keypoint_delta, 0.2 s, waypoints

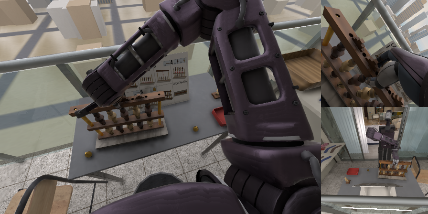R -162 353 268, 8 99 7, -48 -2 88, 31, tips 13 22 105, 17 64 106, 3 69 106, -11 55 105, -23 62 92. Base. Head -15 54. Camera 624, 0 81 58, 100 0 0

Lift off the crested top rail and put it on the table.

R502492499489501513504501487t500527489i500486497m500500500r502486495l501499499 B500500500
